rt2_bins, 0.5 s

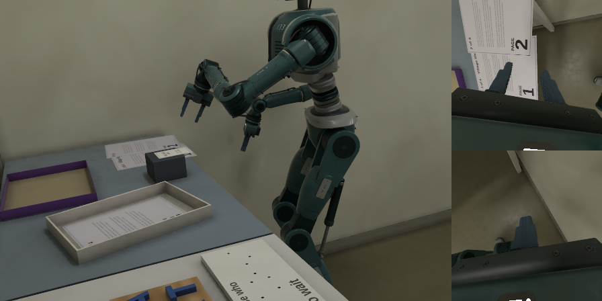R 274 -286 717, 38 0 -93, -3 -100 -1, 0. L 486 -47 942, 46 -15 -88, -88 1 -47, 50. Base. Camera 388 1942 1385, -1 -96 -29, -99 4 -9

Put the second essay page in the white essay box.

0 128 128 128 128 128 128 254 140 71 96 114 59 131 138 128 128 128
